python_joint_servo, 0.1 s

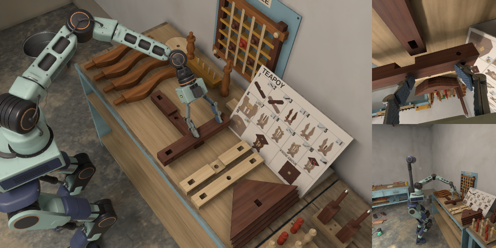R joints -37 73 -67 85 28 43 65, 624 -200 118, 9 -67 -73, 99 14 -1, 100. Torso joints 288. Base. Camera 139 -860 1247, 30 51 -81, 87 -49 1
arm.servo_j([-0.641, 1.275, -1.166, 1.486, 0.496, 0.746, 1.137])
arm.gripper.move(0.100)
torso.move(0.288)
base.move(0.000, 0.000, 0.000)

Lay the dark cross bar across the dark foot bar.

arm.servo_j([-0.735, 1.287, -1.189, 1.448, 0.472, 0.850, 1.221])
arm.gripper.move(0.091)
